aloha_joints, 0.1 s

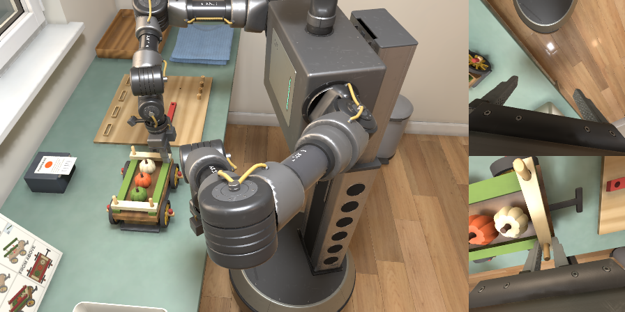R joints 96 9 -114 101 -65 7 16, 462 -72 877, -9 3 -100, -26 -97 0, 21. L joints 114 45 -126 140 -65 -3 -157, 364 299 940, 0 0 -100, -41 91 0, 110. Torso joints 739. Base. Camera 394 807 1761, -12 -68 -72, -99 17 0
[1.989, 0.788, -2.195, 2.446, -1.142, -0.049, -2.739, 1.00, 1.679, 0.165, -1.981, 1.767, -1.138, 0.116, 0.276, 0.19, 0.739, 0.000, 0.000, 0.000]

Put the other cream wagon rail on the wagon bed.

[1.989, 0.788, -2.195, 2.446, -1.142, -0.049, -2.739, 1.00, 1.679, 0.164, -1.981, 1.769, -1.138, 0.115, 0.278, 0.33, 0.738, 0.000, 0.000, 0.000]
